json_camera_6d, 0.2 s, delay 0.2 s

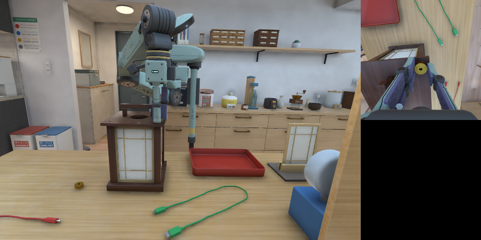R -63 -15 529, -3 97 24, -8 23 -97, 24. Base. Camera 1159, 3 -97 -24
{"arm": {"position": [-0.063, -0.015, 0.529], "rotation": [0.996, 0.047, -0.076, -0.085, 0.235, -0.968], "gripper": 0.024}, "base": [0.000, 0.000, 0.000]}

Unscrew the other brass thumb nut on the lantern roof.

{"arm": {"position": [-0.063, -0.015, 0.529], "rotation": [0.635, -0.167, 0.754, 0.772, 0.172, -0.612], "gripper": 0.019}, "base": [0.000, 0.000, 0.000]}
